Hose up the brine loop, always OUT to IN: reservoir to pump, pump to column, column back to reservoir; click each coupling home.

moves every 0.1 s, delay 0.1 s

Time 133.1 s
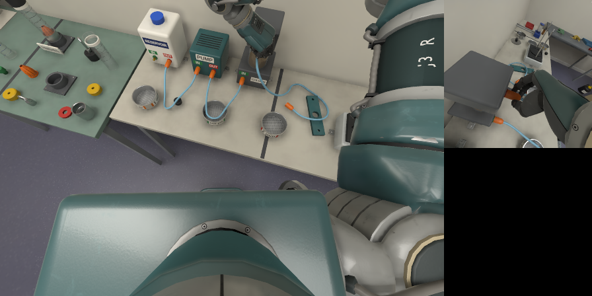C572 R529605370509596526594500466012t515534623i526562627m506560625r490543556l478541551e559528320

R499499498t499499500i499501500m500502500
R499497498t499499500i499502500m500502500
R498489496t499496499i499505499m500505500r500499501l500499501
R499480492t500489500i499508499m500510500r500500503
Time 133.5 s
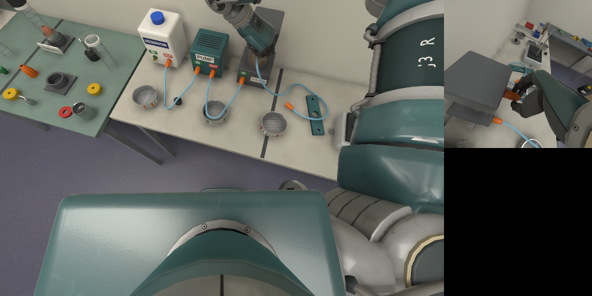C572 R529604370509596525594500466018t515531624i525565627m506563626r490543556l478541551e559528320

R507473485499498501500t500489501i499508499m500510500r500499505l501498505
R519473478499495502500m500506500r500497505l501499504
R536491475498492503500r500498505e544487479
R548514475496488503500r500499505l501500502
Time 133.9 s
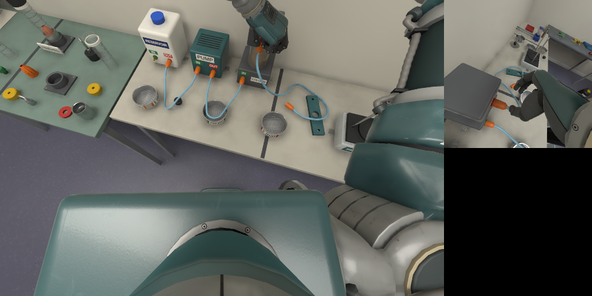C572 R535594363506597525596502471038t514520624i524574625m506573626r490541561l478539555e568521316

R552528477495483502500
R549532479495478502500i500499500l500500502
R541533483495473500500l500500502e548520469
R534532486495470498500e545530468
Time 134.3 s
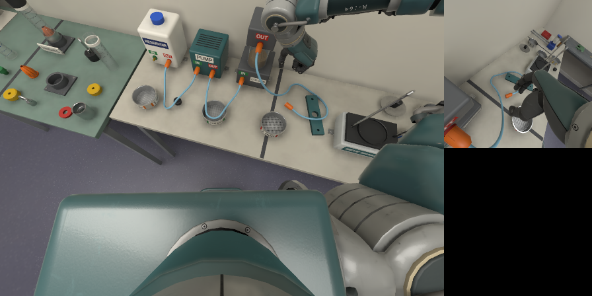C572 R556607354496598518600504499039t514520624i524573625m506573626r490540566l478539557e590524304

R528531490496469497500l500500502e541538467
R524531492497469497500e535535466
R522532493498469496500e528529467
R519535494498471496500l501500500e522525470
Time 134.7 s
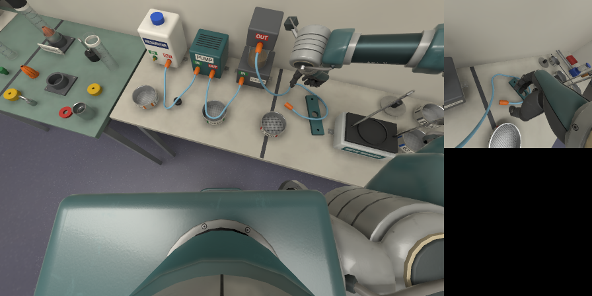C572 R568621350493599509590502544038t514520624i524573625m506573626r490540566l478539560e607538290

R514541496499478497500e513524481
R509544498500486498500
R504537499500493499500
R500526499
